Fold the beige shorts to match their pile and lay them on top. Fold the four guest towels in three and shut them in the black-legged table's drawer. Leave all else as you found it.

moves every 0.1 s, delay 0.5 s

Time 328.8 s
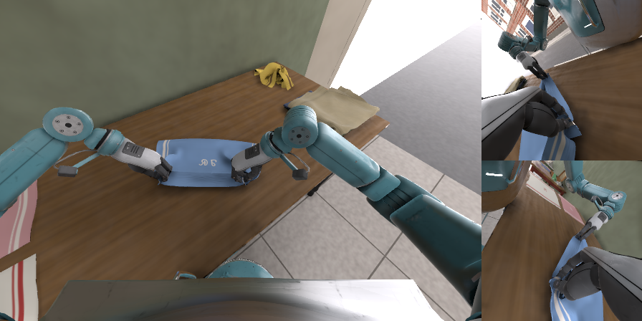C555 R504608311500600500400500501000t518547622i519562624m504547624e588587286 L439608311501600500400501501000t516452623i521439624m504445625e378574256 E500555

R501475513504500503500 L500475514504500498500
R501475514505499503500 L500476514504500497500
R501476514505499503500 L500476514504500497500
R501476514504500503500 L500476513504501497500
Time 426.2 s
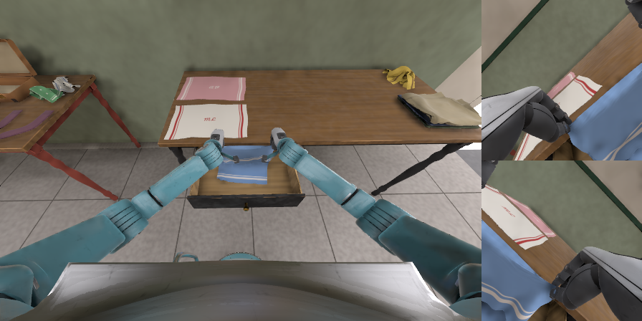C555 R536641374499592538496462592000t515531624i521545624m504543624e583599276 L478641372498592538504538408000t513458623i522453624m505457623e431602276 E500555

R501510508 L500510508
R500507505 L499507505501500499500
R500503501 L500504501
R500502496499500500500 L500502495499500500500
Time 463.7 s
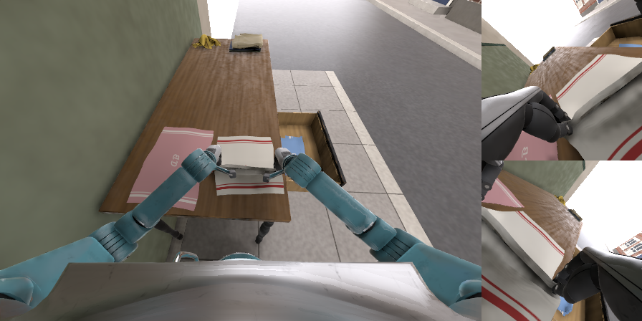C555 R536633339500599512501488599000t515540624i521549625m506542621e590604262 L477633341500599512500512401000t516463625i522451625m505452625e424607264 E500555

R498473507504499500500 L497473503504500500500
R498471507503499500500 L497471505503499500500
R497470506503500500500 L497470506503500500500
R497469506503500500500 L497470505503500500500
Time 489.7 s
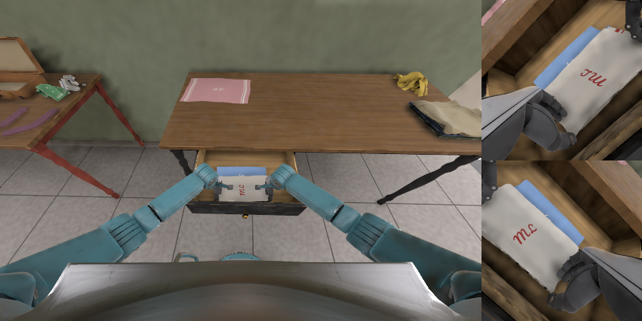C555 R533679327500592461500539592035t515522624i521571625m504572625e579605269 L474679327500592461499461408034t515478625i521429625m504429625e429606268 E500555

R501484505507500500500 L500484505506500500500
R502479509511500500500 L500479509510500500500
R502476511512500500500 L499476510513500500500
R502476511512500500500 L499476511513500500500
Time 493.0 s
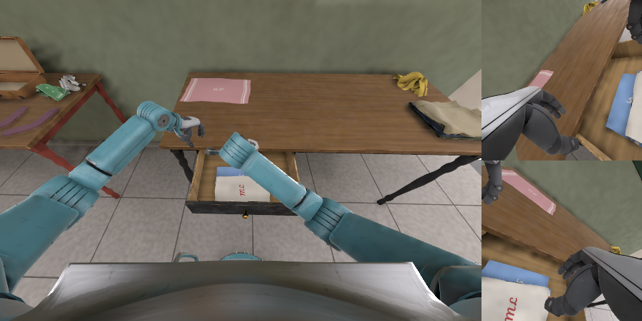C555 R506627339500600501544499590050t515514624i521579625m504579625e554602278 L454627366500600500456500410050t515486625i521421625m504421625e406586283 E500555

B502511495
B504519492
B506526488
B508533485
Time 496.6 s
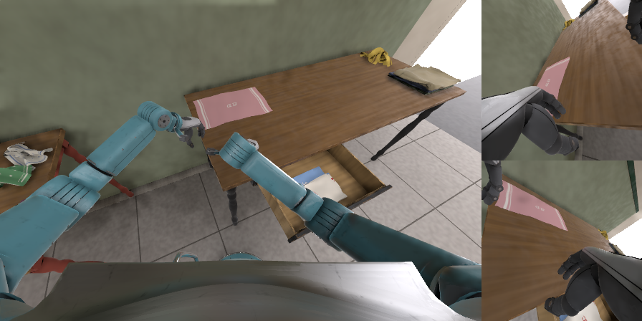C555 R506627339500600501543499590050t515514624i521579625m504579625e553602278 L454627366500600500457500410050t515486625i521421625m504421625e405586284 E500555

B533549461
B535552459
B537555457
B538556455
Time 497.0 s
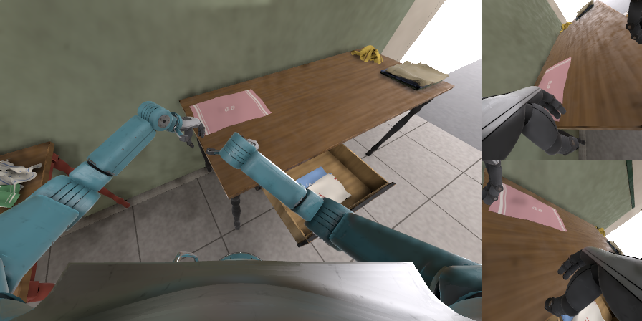C555 R506627339500600501543499590050t515514624i521579625m504579625e552602279 L454627366500600500457500410050t515486625i521421625m504421625e404586286 E500555

B540558454
B540559454
B540559453
B540558453
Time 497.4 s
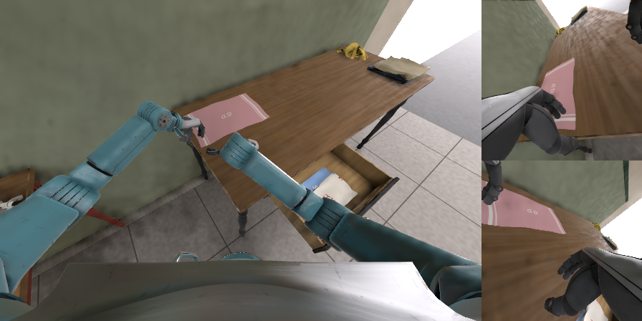C555 R506627339500600501543499590050t515514624i521579625m504579625e552602279 L454627366500600500457500410050t515486625i521421625m504421625e404586286 E500555

B540557454
B538556456
B536554458
B535551460
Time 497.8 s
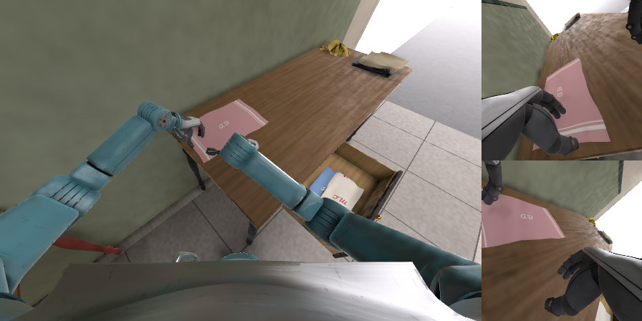C555 R506627339500600501543499590050t515514624i521579625m504579625e552602279 L454627366500600500457500410050t515486625i521421625m504421625e404586287 E500555

B533548462
B530544465
B526540468
B523535472
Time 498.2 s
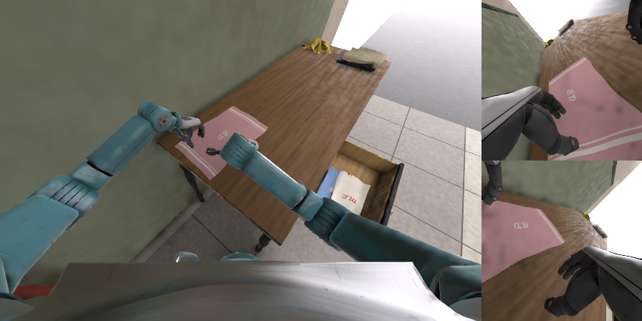C555 R506627339500600501543499590050t515514624i521579625m504579625e552602279 L454627366500600500457500410050t515486625i521421625m504421625e404586286 E500555

B520530476
B516525481
B512520485
B508514490
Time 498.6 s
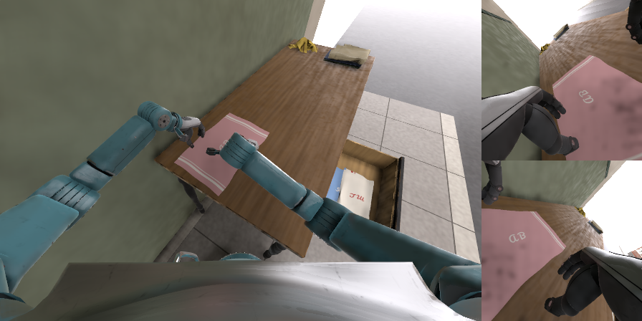C555 R506627339500600501543499590050t515514624i521579625m504579625e553602278 L454627366500600500457500410050t515486625i521421625m504421625e405586285 E500555

B505507494
hold
hold
hold
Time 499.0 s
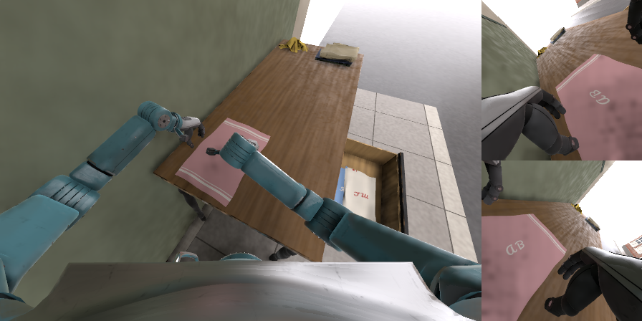C555 R506627339500600501543499590050t515514624i521579625m504579625e554602278 L454627366500600500457500410050t515486625i521421625m504421625e406586283 E500555

hold
hold
hold
hold
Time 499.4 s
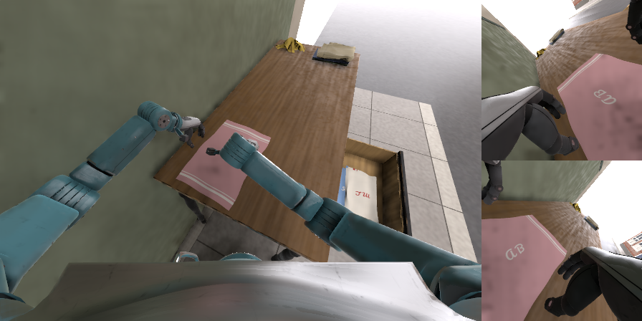C555 R506627339500600501543499590050t515514624i521579625m504579625e554602278 L454627366500600500457500410050t515486625i521421625m504421625e406586283 E500555

R498510498500499500500 L499510499500499500500
R496519497500498500500 L497520499500498500500
R495524496500497500500 L497524499500497500500
R495524496500497500500 L497523499500497500500
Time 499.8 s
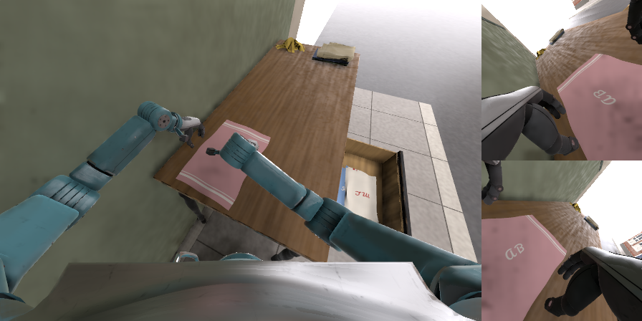C555 R506627339500600501543499590050t515514624i521579625m504579625e554602278 L454627366500600500457500410050t515486625i521421625m504421625e406586283 E500555

R495524496500497500500 L497524499500497500500
R495523496500498500500 L496524499
R496519496 L498520499500499500500
R497515498500499500500 L499515499
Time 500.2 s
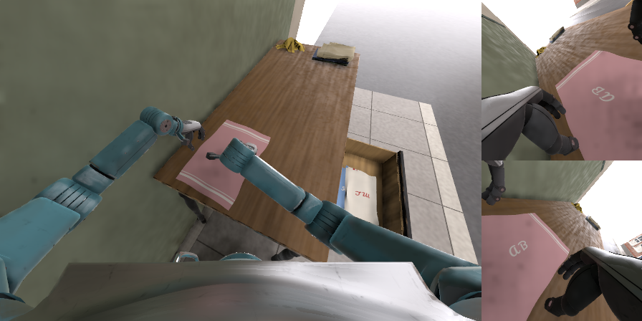C555 R505634338500600501541499591050t515514624i521579625m504579625e554603275 L453633366500600500459500409050t515486625i521421625m504421625e407588281 E500555

R498513499 L498513499
R498512498 L498512500
R499508498 L499508500
hold
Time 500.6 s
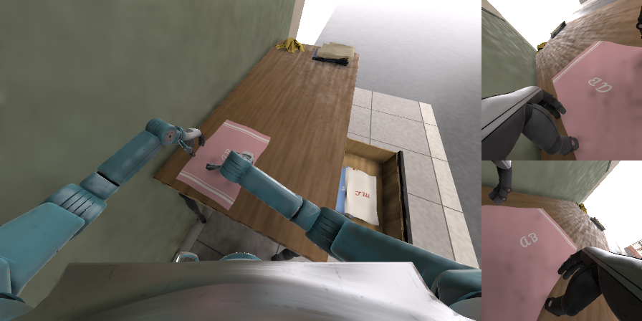C555 R503643336500600501538499592050t515514624i521579625m504579625e554605272 L452643365500600500462500408050t515486625i521421625m504421625e409591279 E500555

hold
hold
hold
R500501500 L499501500
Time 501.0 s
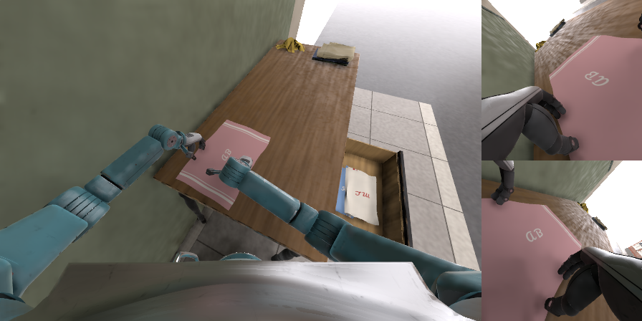C555 R502648336500600501538499593050t515514624i521579625m504579625e554606271 L451648365500600500462500408050t515486625i521421625m504421625e410592279 E500555

R500503500 L499503500
R500504500 L500504500
R500504500 L501504500
R500504500 L500504500
R500505500m501501500 L500505500i500499500
hold
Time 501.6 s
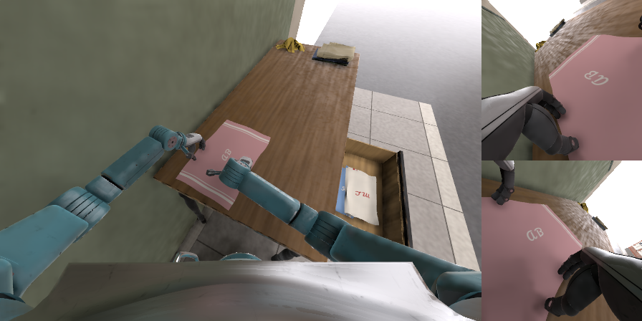C555 R502648336500600501538499593050t515514624i521579625m504579625e554606271 L451648365500600500462500408050t515486625i521421625m504421625e410592279 E500555

R500504500 L500505500500500500500
hold
hold
Lm500499501
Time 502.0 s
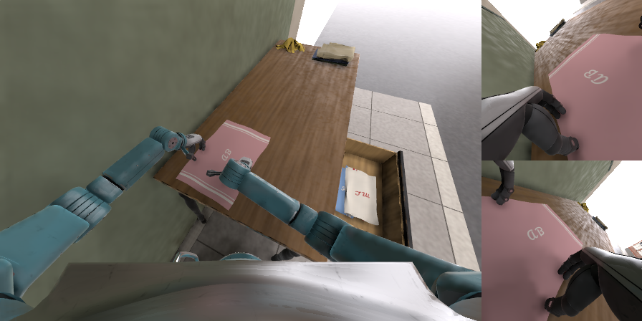C555 R502649336500600501538499593050t515514624i521579625m504579625e553606271 L451649366500600500462501408050t515486625i521421625m504421625e410592279 E500555

L500504499i500498500
Lt501499499
R501503500
Rt501501501m499501501 Li500501500
Li500501500
hold
Lt500499501
Rt501500500m500501500 Lm500498501
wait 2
L500505500
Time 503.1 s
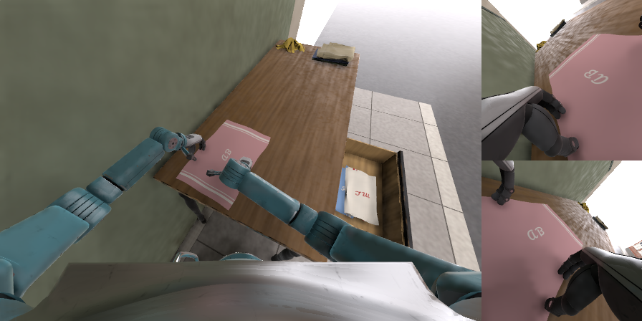C555 R502649336500600501538500593050t515514625i521579625m504579626e553606271 L451649366500600501462501408050t515486624i521421625m504421625e410593279 E500555

R500504500
Rt501500499
Rm501501500
hold
R501504501t502500500
R501504501499500500500
Lm500497500
R500504500
Rt501501501 Lt500500499
Rm500502501 L500504499
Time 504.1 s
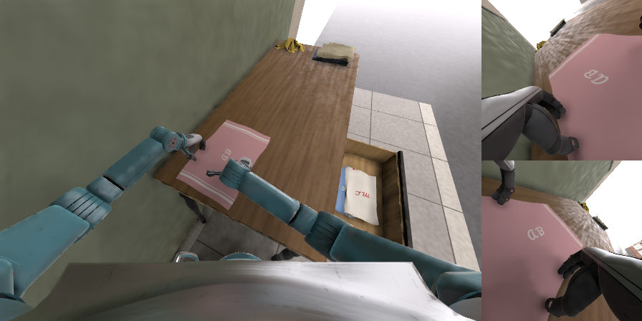C555 R502649336500600501538499593050t515514624i521579625m504579625e553606271 L451649366500600501462501408049t515486625i521421625m504421625e410592279 E500555

Ri501501501
L500504500t500500501m500499501
Lt500500501
R500504500m499501501 L500505500
Ri500501500
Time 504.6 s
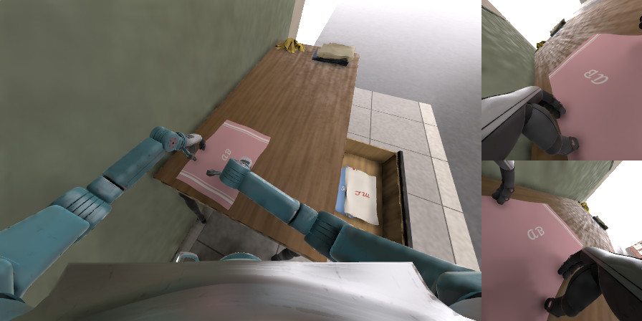C555 R502649336500600500538500593050t515514624i521579625m505579625e553606271 L451649366500600501462501408050t515486624i521421625m504420625e410592279 E500555

Rm499501500
hold
Rm500501500
Ri500500499
hold
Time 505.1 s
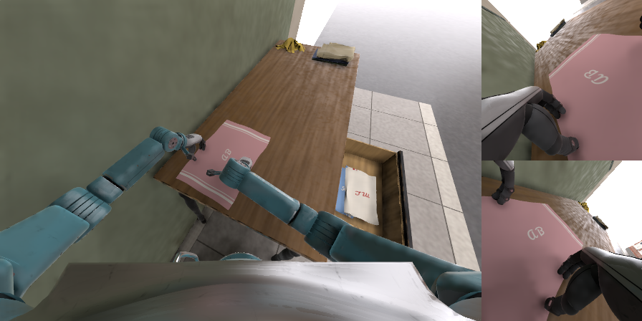C555 R502649336500600500538500593050t515515625i521579626m504580625e553606271 L451649366500600501462501408050t515486625i521421625m504420625e410592279 E500555

Rt500505500i500495500m500495500 Lt500495500i500505500m500505500
hold
Rm500495500 L500505499i500505500m500505500
Rt500505500i500495500m500495500 Lt500495500i500505500m500505500
Ri500495500m500495500 Lt500495500i500505500m500505500
Rt500505500i500495500m500495500 Li500505500m500505500
Rt500506499i500495500m500495500 Lt501494500i500505500m500505500
Ri500495500m500495500 Li500505500m500505500
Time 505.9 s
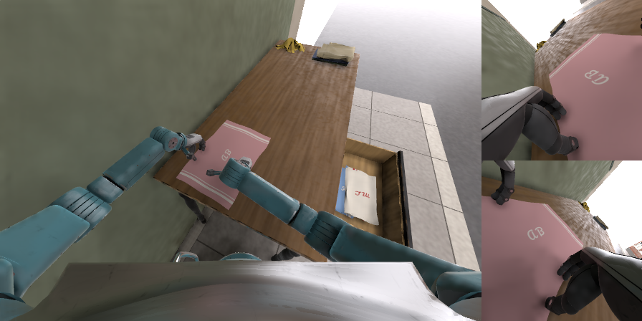C555 R502649336500600500538500593044t515517625i521575625m504575625e553606271 L451649366500600501462501408044t515484625i521425625m504425625e410592279 E500555

Rt500506500i500495500m500495500 Lt501494500i500505500m500505500
Ri500495500m500495500 Lt501494500i500505500m500505500
Rt500504500i500494500m500495500 Lt500493500i500505500m500505500
R501504500t500506500i500494500m500495500 L499504500t500493500i500506500m500505500
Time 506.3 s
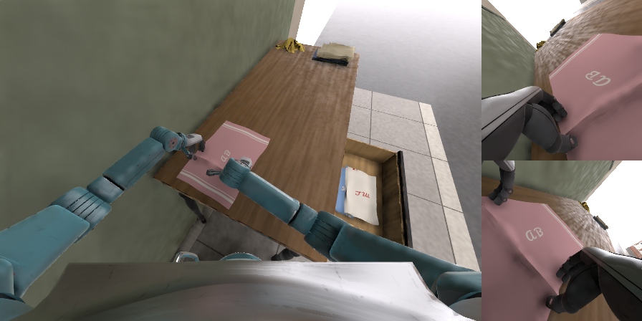C555 R502649336500600500538500593036t515519625i521570625m504570625e553606271 L451649366500600501462501408036t514482625i521431625m504430625e410592279 E500555

Rt500506500i500494500m500495500 Lt500492499i500506500m500505500
Rt500506500i500494500m500495500 L500505500t501492499i500506500m500505500
R501505500t501507500i500494500m500495500 Lt501493500i500506500m500505500
Rt501507500i500494500m500495500 Lt500495500i500506500m500505500
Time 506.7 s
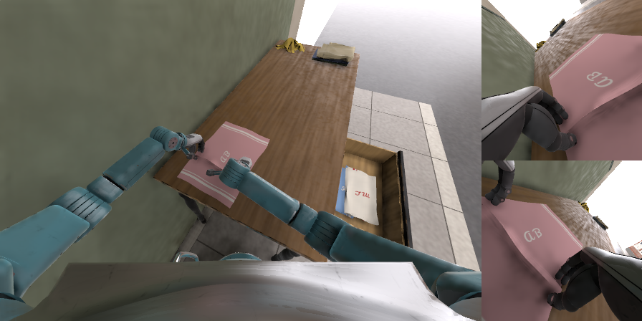C555 R502649336500600500538500593026t515523625i521564626m504564625e553606271 L451649366500600501462501408026t515478625i521437626m504436625e410592279 E500555

R501504500t501507500i500493500m500495500 Lt500495500i500507500m500505500
Rt500508499i500492499m500494500 Lt500493500i500507499m500505500
Rt500503499i500497499m500494500 Li500508498m500505500
Rm500493499 Lt500493499m500505500
